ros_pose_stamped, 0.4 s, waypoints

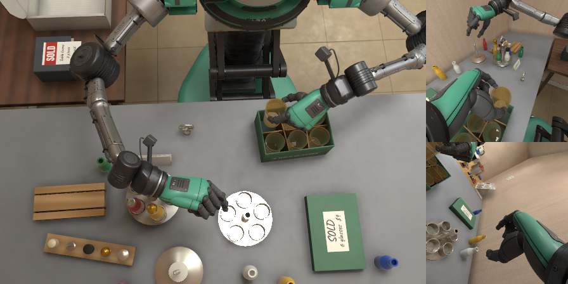R 644 -150 252, 47 41 -78, -4 90 44, 36, tips 15 12 125, 15 81 126, 6 43 74, -10 40 66, -22 39 59. L 389 37 204, -34 -43 -84, -77 64 -2, 33, tips 15 -14 124, 15 -78 125, 6 -45 63, -10 -43 56, -22 -42 51. Base. Camera 758 -156 1182, -28 2 -96, 4 100 1
right_pose: {position: {x: 0.6439, y: -0.1495, z: 0.2517}, orientation: {x: 0.036, y: 0.944, z: 0.224, w: 0.241}}
right_gripper: {position: 0.0356}
right_thumb: {thumb_x: 0.0150, thumb_y: 0.0117, thumb_z: 0.1248}
right_index: {index_x: 0.0151, index_y: 0.0811, index_z: 0.1257}
right_middle: {middle_x: 0.0061, middle_y: 0.0434, middle_z: 0.0738}
right_ring: {ring_x: -0.0098, ring_y: 0.0398, ring_z: 0.0660}
right_little: {little_x: -0.0216, little_y: 0.0393, little_z: 0.0592}
left_pose: {position: {x: 0.3890, y: 0.0365, z: 0.2037}, orientation: {x: 0.405, y: -0.868, z: 0.131, w: 0.254}}
left_gripper: {position: 0.0327}
left_thumb: {thumb_x: 0.0147, thumb_y: -0.0135, thumb_z: 0.1244}
left_index: {index_x: 0.0146, index_y: -0.0779, index_z: 0.1254}
left_middle: {middle_x: 0.0061, middle_y: -0.0445, middle_z: 0.0627}
left_ring: {ring_x: -0.0098, ring_y: -0.0429, ring_z: 0.0557}
left_little: {little_x: -0.0217, little_y: -0.0416, little_z: 0.0505}
base: {forward: 0.0000, left: 0.0000, turn_left: 0.000}

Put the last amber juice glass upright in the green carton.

right_pose: {position: {x: 0.6437, y: -0.1496, z: 0.2519}, orientation: {x: 0.036, y: 0.944, z: 0.224, w: 0.241}}
right_gripper: {position: 0.0359}
right_thumb: {thumb_x: 0.0151, thumb_y: 0.0118, thumb_z: 0.1248}
right_index: {index_x: 0.0152, index_y: 0.0813, index_z: 0.1257}
right_middle: {middle_x: 0.0061, middle_y: 0.0440, middle_z: 0.0732}
right_ring: {ring_x: -0.0099, ring_y: 0.0398, ring_z: 0.0660}
right_little: {little_x: -0.0214, little_y: 0.0394, little_z: 0.0593}
left_pose: {position: {x: 0.3841, y: 0.0409, z: 0.1505}, orientation: {x: 0.407, y: -0.868, z: 0.126, w: 0.256}}
left_gripper: {position: 0.0175}
left_thumb: {thumb_x: 0.0152, thumb_y: -0.0260, thumb_z: 0.1224}
left_index: {index_x: 0.0159, index_y: -0.0659, index_z: 0.1237}
left_middle: {middle_x: 0.0061, middle_y: -0.0445, middle_z: 0.0626}
left_ring: {ring_x: -0.0100, ring_y: -0.0432, ring_z: 0.0556}
left_little: {little_x: -0.0210, little_y: -0.0408, little_z: 0.0512}
